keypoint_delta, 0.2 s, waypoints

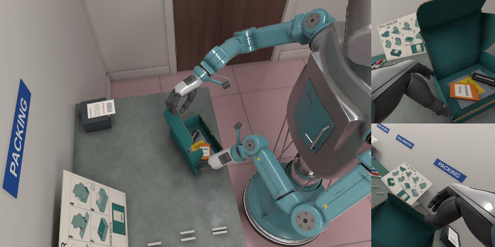R -46 945 676, -31 88 -36, -79 -45 -41, 18, tips 15 29 124, 22 63 125, 4 63 125. L 77 1136 574, -20 91 36, 86 -1 51, 92, tips 16 8 124, 22 -99 126, 4 -98 126. Base. Camera 1211, -2 84 55, 100 2 0

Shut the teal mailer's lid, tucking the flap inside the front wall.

R471490478541510516525517508t500497500i499502500m500503500 L500511502488502490515501505t498494501i499503501m500500500 B500500500
